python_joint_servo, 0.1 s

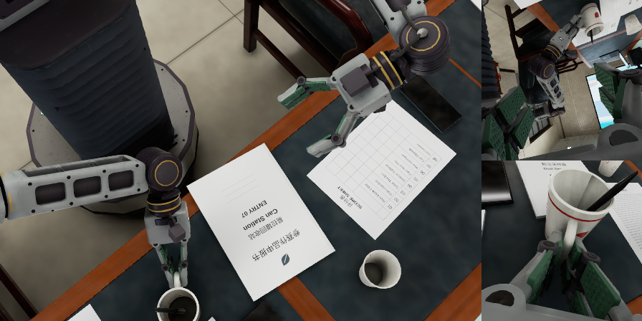R joints 89 25 -117 95 -144 82 -60, 669 -146 61, 66 -40 -64, -52 -85 0, 10. L joints 85 43 -80 63 -33 87 -84, 657 169 322, -23 -87 -44, 97 -25 -1, 89. Torso joints 308. Camera 846 -139 1078, -26 23 -94, 65 76 1
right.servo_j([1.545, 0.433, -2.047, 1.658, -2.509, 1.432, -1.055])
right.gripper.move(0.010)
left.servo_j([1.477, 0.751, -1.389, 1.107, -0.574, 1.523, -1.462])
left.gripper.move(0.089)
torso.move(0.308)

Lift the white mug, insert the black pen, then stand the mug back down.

right.servo_j([1.544, 0.434, -2.044, 1.655, -2.502, 1.425, -1.060])
right.gripper.move(0.050)
left.servo_j([1.476, 0.749, -1.389, 1.105, -0.574, 1.523, -1.462])
